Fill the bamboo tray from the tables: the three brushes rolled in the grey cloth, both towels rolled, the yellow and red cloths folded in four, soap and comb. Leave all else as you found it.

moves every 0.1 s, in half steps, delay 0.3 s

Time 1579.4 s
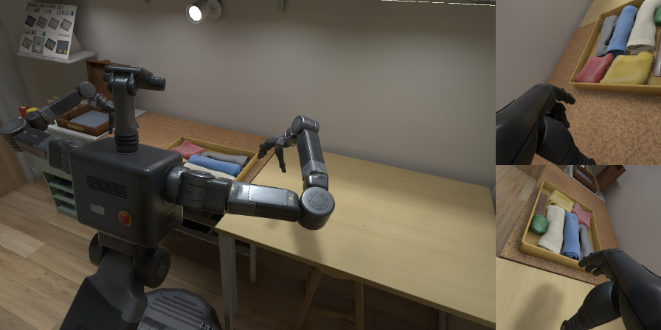C533 R522673524492599507429490570096t515488623i521606624m504607625r487607622l472604602e545654435 L361672599506600503407507464072t515513623i515395623m506456574r490459565l479461559e291644530

hold
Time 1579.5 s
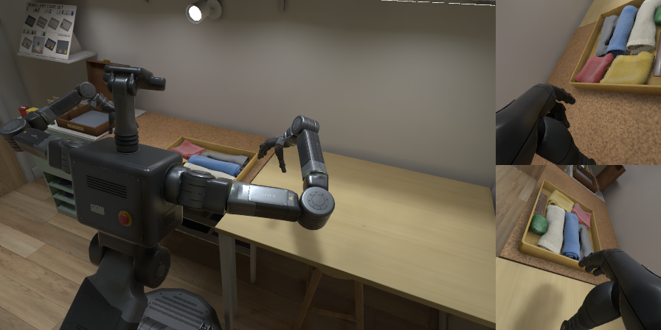C533 R522673524492599507430490570096t515488623i521606624m504607625r487607622l472604602e545654435 L361672599506600503407507464072t515513623i515395623m506456574r490459565l479461559e291644530

hold
hold
hold
hold
hold
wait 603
done
